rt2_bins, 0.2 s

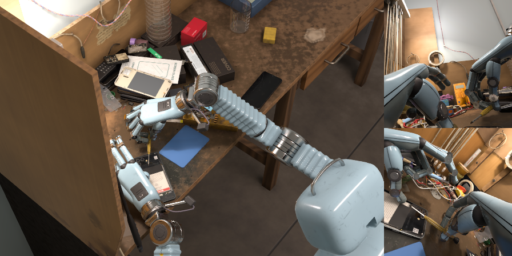R 816 -18 801, 3 -2 -100, 74 68 1, 2, tips 16 79 126, 25 98 127, 6 98 126, -12 130 122, -27 133 106. L 790 80 822, 59 -55 -60, -74 -5 -68, 108, tips 15 -30 126, 25 -155 128, 6 -155 127, -9 -63 72, -21 -61 62. Camera 79 683 2145, 39 -47 -79, -77 -64 0

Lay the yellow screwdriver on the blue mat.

0 130 130 136 121 111 138 255 128 128 128 128 128 128 128 128 128 128 128 128 128 128 128 127 129 128 128 128 128 0 128 128 128 128 128 128 128 128 128 128 128 128 128 128 128
